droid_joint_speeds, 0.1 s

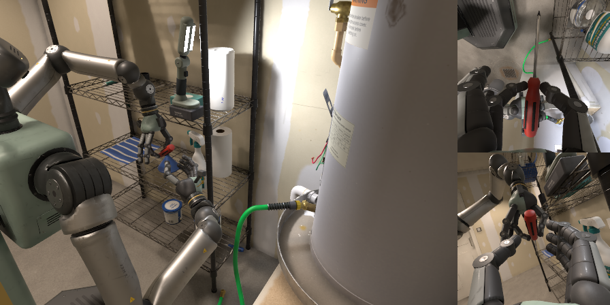R joints -12 27 14 119 -50 41 145, 448 -161 819, 35 84 42, 93 -26 -26, 42, tips 0 -31 145, 23 29 147, 0 29 146, -23 29 147. L joints 120 14 -103 99 -61 32 -4, 471 -70 825, -8 -29 -95, 99 -14 -4, 19, tips 0 19 144, 23 -77 145, 0 -17 145, -23 -78 145. Torso joints 459. Camera -194 -815 1355, 73 49 -48, 55 -83 0

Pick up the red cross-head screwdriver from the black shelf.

[0.00, 0.00, 0.00, 0.00, 0.00, 0.00, 0.00, 0.67, 0.000, 0.000, 0.000, 0.000, 0.000, 0.000, 0.000, 0.000, 0.000, 0.000, 0.000, 0.000, 0.00, -0.01, 0.00, -0.01, 0.00, 0.00, 0.00, 0.97, 0.000, 0.000, 0.000, 0.000, 0.000, 0.000, 0.000, 0.000, 0.000, 0.000, 0.000, 0.000, 0.000]
